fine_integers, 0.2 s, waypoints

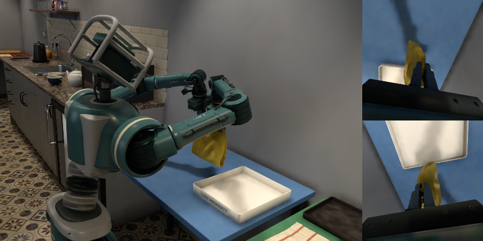R 532 -62 1060, 23 0 -97, -97 0 -23, 7. L 534 70 1059, 22 1 -98, 98 2 22, 7. Base. Camera -403 -973 1507, 59 75 -31, 80 -60 5
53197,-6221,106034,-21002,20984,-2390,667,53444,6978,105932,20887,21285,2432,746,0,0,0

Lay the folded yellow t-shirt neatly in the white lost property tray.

53146,-6250,106079,-20986,20973,-2405,477,53394,6926,106007,20872,21283,2462,540,-412,-3154,8
